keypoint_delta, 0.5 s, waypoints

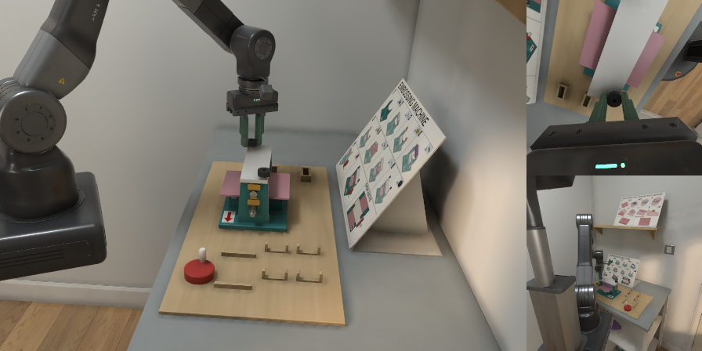R -14 450 1117, 0 100 0, -91 0 -43, 25. Base. Camera 600, 1 44 90, 100 -3 0

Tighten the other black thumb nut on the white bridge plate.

R500501500476499470525499531
